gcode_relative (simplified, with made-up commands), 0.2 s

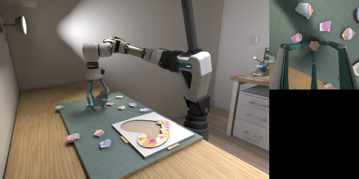R 610 -141 840, 0 0 -100, -19 98 0, 47, tips 0 -30 199, 26 15 199, -26 15 199. Base. Camera 770 706 1169, -40 -87 -28, -90 43 -3

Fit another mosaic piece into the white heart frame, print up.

G91 G1 X-0.3 Y0.5 Z-5.9 A0.0 B0.0 C0.0 S47.8
